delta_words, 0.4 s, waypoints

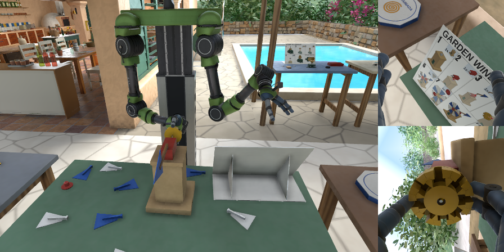R -82 513 969, -10 1 -99, 0 100 1, 70, tips 0 -44 145, 12 44 146, -12 44 146. L 414 438 998, 44 68 -59, -76 -6 -64, 126, tips 0 75 145, 12 -74 147, -12 -74 147. Base. Camera 797, -1 44 90, 100 2 0

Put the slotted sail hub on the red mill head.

R left 2 near 4 tipaway 0 close 15t500525496i500479497m500478497 L right 0 tipaway 0 B500500500
